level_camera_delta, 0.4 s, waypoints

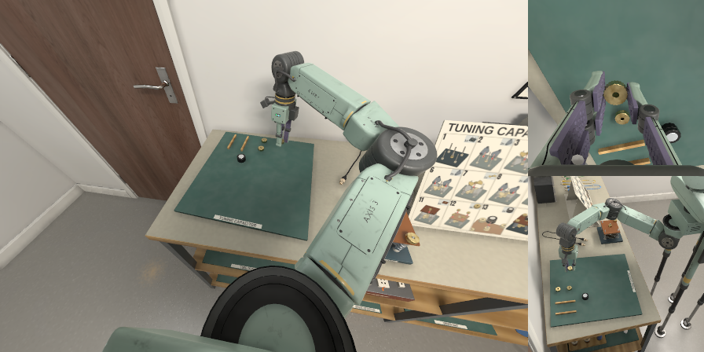R 66 404 557, 0 100 1, -50 1 -86, 24. Base. Camera 494, 0 74 67, 100 0 0

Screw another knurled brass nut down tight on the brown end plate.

R604471395499475500492 B500500500
